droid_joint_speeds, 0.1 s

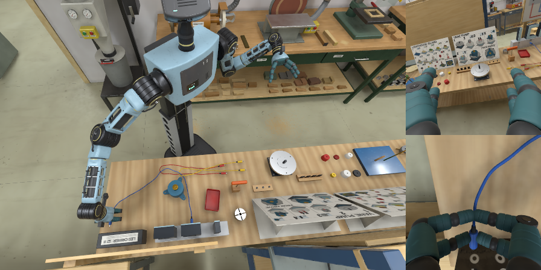R joints -29 52 34 60 61 -74 -96, 195 -687 33, 0 0 -100, 65 76 0, 0, tips 19 -5 108, 19 6 108, -19 11 107, -19 -11 107. L joints -12 18 62 123 -82 97 -153, 361 398 362, 75 -59 -31, -66 -72 -22, 112, tips 19 66 131, 19 -66 131, -19 -66 131, -19 66 131. Torso joints 873. Base. Camera 589 -459 1051, -35 37 -86, 71 70 1

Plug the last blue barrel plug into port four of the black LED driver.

[0.20, 0.07, -0.15, -0.20, 0.01, 0.03, -0.10, 1.00, 0.000, 0.000, 0.000, 0.000, 0.000, 0.000, 0.000, 0.000, 0.000, 0.000, 0.000, 0.000, 0.00, 0.00, 0.00, 0.00, 0.00, 0.00, 0.00, 0.00, 0.000, 0.000, 0.000, 0.000, 0.000, 0.000, 0.000, 0.000, 0.000, 0.000, 0.000, 0.000, 0.000, 0.000, 0.000, 0.00]
